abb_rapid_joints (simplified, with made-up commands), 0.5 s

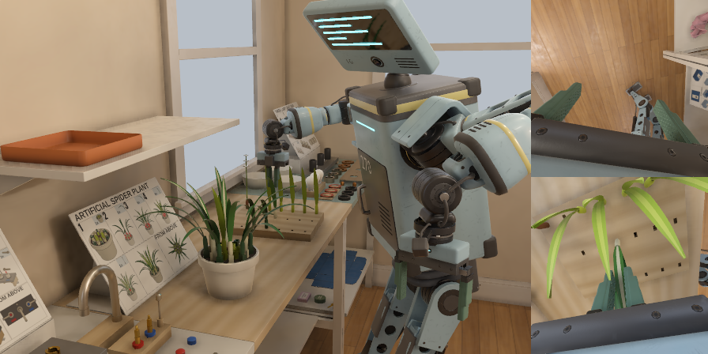R joints 105 99 -106 107 -93 78 126, 299 -568 171, 1 2 -100, -88 47 0, 15. L joints 56 133 -73 136 97 -57 45, 137 524 227, -1 2 -100, 63 -78 -2, 110. Torso joints 504. Base. Camera 517 1375 686, -9 -97 -24, -99 10 -2
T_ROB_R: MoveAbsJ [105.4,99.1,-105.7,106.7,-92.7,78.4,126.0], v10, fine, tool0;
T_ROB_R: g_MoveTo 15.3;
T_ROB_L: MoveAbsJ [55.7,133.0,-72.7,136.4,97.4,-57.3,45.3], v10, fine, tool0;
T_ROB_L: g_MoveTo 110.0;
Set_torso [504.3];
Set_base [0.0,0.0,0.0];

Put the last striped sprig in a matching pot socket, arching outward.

T_ROB_R: MoveAbsJ [111.7,100.0,-106.1,107.5,-92.1,84.5,126.0], v60, fine, tool0;
T_ROB_R: g_MoveTo 8.9;
T_ROB_L: MoveAbsJ [55.6,132.9,-72.7,136.4,97.3,-57.4,45.3], v10, fine, tool0;
